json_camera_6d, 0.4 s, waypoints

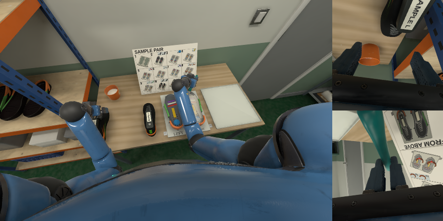R 196 -219 797, 58 -38 72, -80 -45 40, 15. L -382 6 641, -21 1 98, -97 11 -21, 94. Base. Head -10 60. Camera 702, 0 -50 -87
{"right": {"position": [0.196, -0.219, 0.797], "rotation": [-0.170, 0.809, 0.563, -0.798, -0.448, 0.403], "gripper": 0.015}, "left": {"position": [-0.382, 0.006, 0.641], "rotation": [0.110, 0.994, 0.016, -0.972, 0.111, -0.209], "gripper": 0.094}, "base": [0.000, 0.000, 0.000], "head": [-0.177, 1.049]}

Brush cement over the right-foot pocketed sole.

{"right": {"position": [0.157, -0.210, 0.797], "rotation": [0.009, 0.853, 0.522, -0.967, -0.125, 0.221], "gripper": 0.000}, "left": {"position": [-0.381, 0.006, 0.640], "rotation": [0.110, 0.994, 0.016, -0.972, 0.110, -0.210], "gripper": 0.094}, "base": [0.000, 0.000, 0.000], "head": [-0.179, 1.048]}
